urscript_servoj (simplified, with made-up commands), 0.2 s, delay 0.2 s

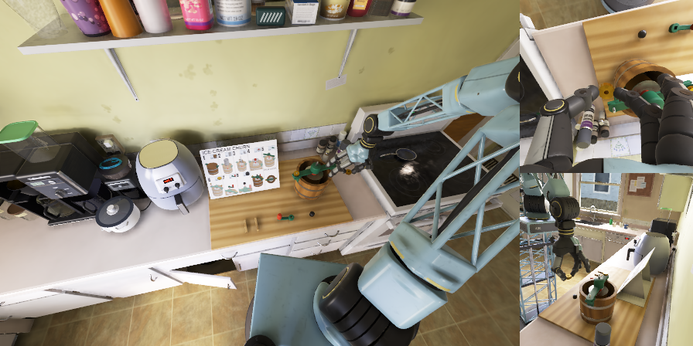R joints 40 38 32 113 -29 38 -85, 645 -144 280, 1 3 -100, -10 99 3, 24, tips 0 -25 176, 30 95 176, 0 22 178, -30 95 176. Torso joints 743. Camera 14 213 1027, 60 8 -80, 13 -99 0
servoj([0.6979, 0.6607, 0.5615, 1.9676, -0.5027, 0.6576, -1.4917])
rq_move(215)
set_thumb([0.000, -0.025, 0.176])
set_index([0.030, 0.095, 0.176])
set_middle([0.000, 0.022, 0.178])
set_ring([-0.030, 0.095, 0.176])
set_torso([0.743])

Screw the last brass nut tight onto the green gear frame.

servoj([0.5280, 0.7572, 0.4925, 1.7233, -0.4379, 0.7606, -1.1761])
rq_move(240)
set_thumb([0.000, -0.017, 0.173])
set_middle([0.000, 0.010, 0.174])
